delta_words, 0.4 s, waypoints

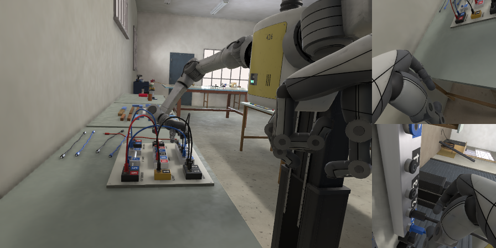R -3 309 1087, 21 45 -87, 97 3 25, 13, tips 16 30 122, 18 72 124, 7 47 80, -11 43 72. L 145 96 255, 0 100 0, 81 0 -59, 12, tips 16 -31 122, 18 -71 123, 6 -47 80, -11 -44 71. Base. Camera 400, 1 20 98, 100 -5 0

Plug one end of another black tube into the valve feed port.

R left 70 up 78 away 23 tipaway 15 cw 20 close 1t500500500i500500500m500500500r500500500 L away 1 open 1t501500500i500500500m500500500r500500500 B500500500
